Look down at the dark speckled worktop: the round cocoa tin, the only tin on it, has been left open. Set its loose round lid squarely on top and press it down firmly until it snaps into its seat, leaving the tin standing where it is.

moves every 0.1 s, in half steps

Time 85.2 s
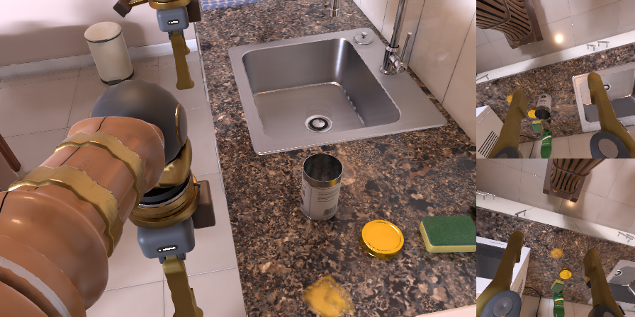C545 R477605308500600500484500599100e462526236 L467602409500600500485500599100e414504367

R497500497 L497500497
L508492491501500498500
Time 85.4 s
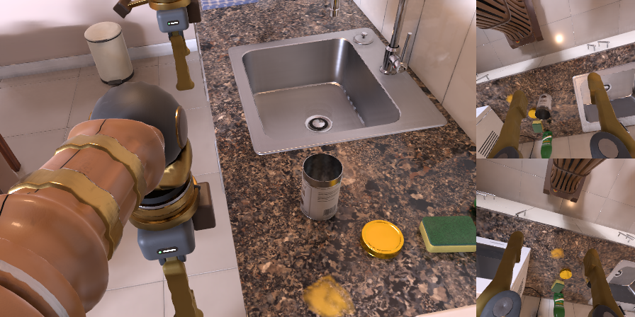C545 R477605308500600500484500599100e462527236 L468602409500600500485500599100e414504367

L523482478501500496500
L547472458501500493500
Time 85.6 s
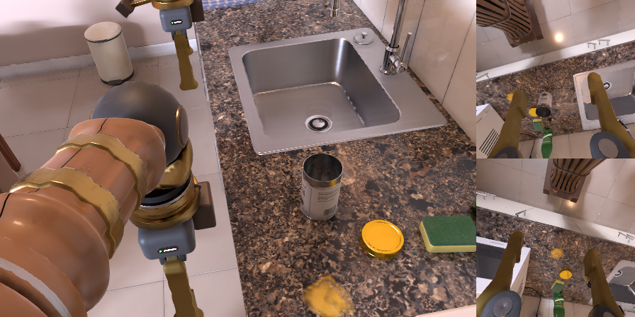C545 R477605308500600500484500599100e462527236 L469601407501600500485500599100e414504366

L568466441502502488500
L583468428501502486500
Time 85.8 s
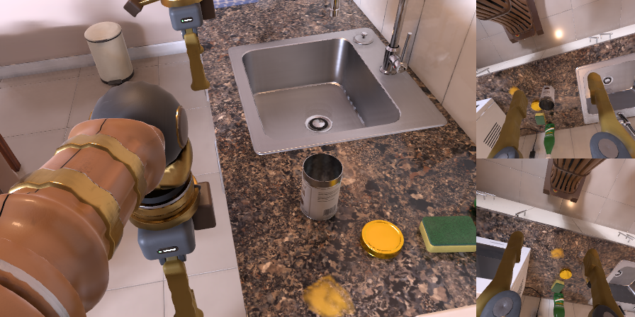C545 R477605308500600500484500599100e462527236 L477597401505600501485500599100e415504362

L594474424501502483500
L601488425501502480500
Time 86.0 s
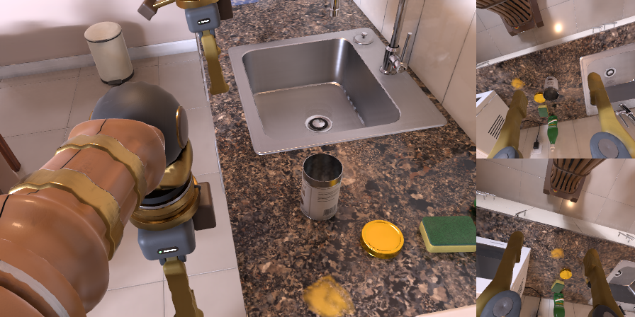C545 R477605308500600500485500599100e462527236 L486595394510600501486500599100e417505359

L604500427502502478500
L604516432502502478500
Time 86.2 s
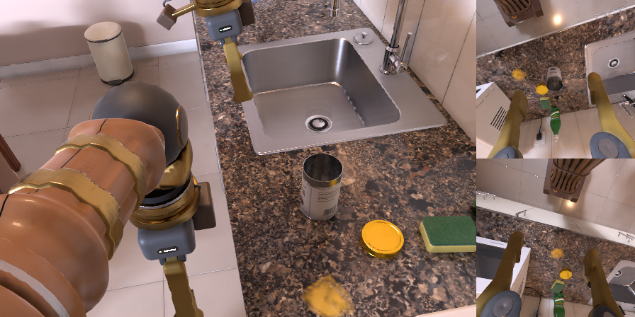C545 R477605308500600500484500599100e462527236 L496596388516599502486500599100e420507356

L604528435503502477500
L602542441502502476500e590564487
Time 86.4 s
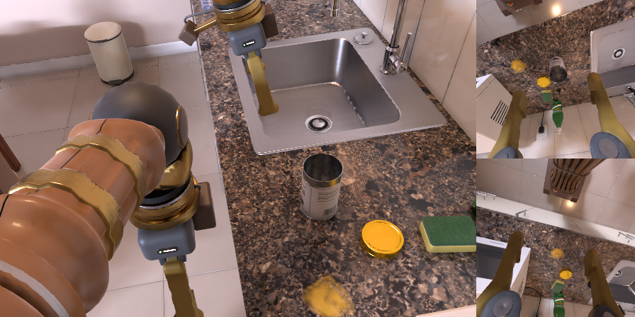C545 R477605308500600500484500599100e462527236 L505598382522598503487500599100e424509354

L599554444502502476500e591568496
L596564451502502476500e591572511
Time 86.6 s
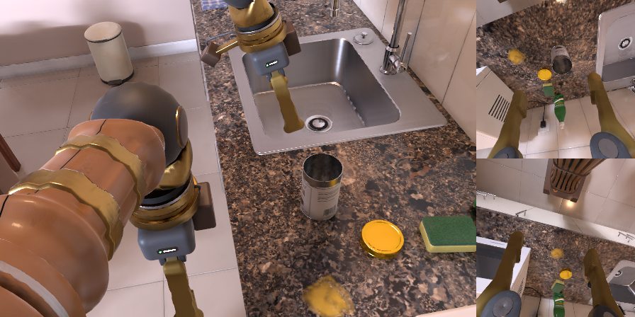C545 R477605308500600500484500599100e462527236 L512602379527596503487500599100e429513352

L592572456503502474500
L588580463501502473500
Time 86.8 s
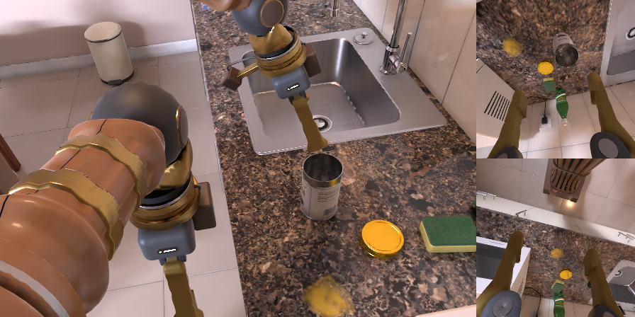C545 R477605308500600500484500599100e462527236 L523610374535593504488500599100e435517352

L586586466501502473500
L581590470503502474500
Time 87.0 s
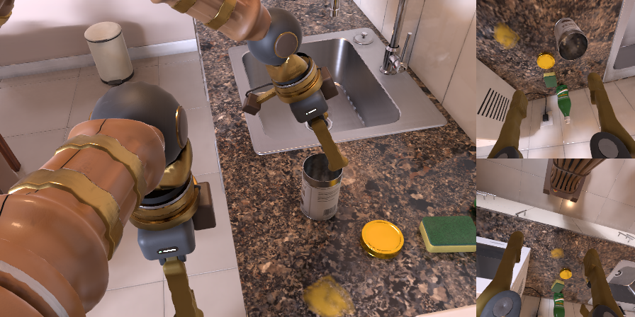C545 R477605308500600500484500599100e462527236 L531618370542591504489501599100e440523353

L577594475503502477500
L572598478503502477500
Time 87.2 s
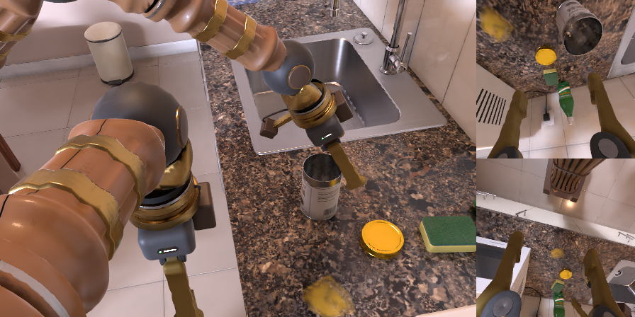C545 R477605308500600500484500599100e462527236 L539627368548588505490500599100e446529353

L569600481503502477500
L565602486502502478500
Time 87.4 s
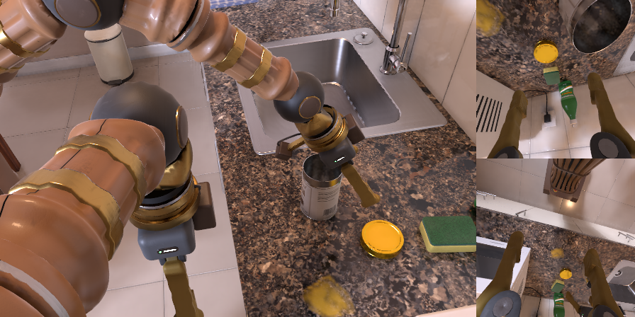C545 R477605308500600500484500599100e462527236 L545636366554584505490500600100e452538354

L563604489503502480500
L557602492501500483500
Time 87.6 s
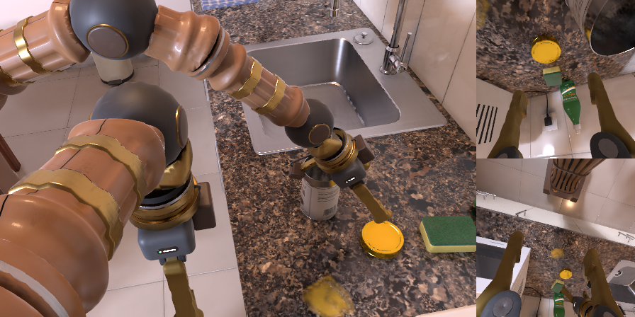C545 R477605308500600500484500599100e462527236 L552645365558581505491500600100e456547354

L552598496501500486500
L541584497502500488500
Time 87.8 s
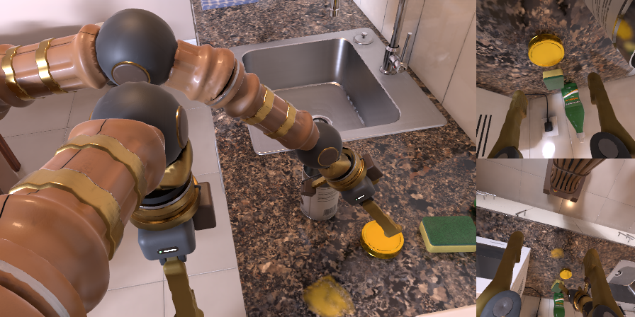C545 R477605308500600500484500599100e462527236 L557654364561579505491500600100e460558354

L528566500
L513540500
